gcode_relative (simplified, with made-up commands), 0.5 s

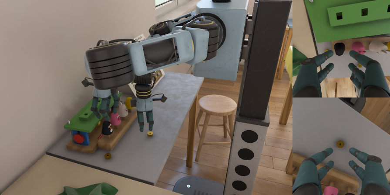R 289 137 62, 0 0 -100, -50 87 0, 38, tips 19 -27 131, 19 27 131, -19 27 131, -19 -26 131. L 405 232 149, 0 -1 -100, -6 -100 1, 37, tips 18 27 131, 19 -26 131, -19 -26 131, -19 27 131. Base. Camera -39 902 631, 34 -81 -47, -93 -37 -3

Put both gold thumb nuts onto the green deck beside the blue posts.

T1 G91 G1 X0.0 Y0.0 Z0.0 A0.0 B0.0 C0.0 S38.0
T2 G91 G1 X-26.2 Y57.7 Z-50.5 A0.2 B-0.4 C-59.2 S37.4
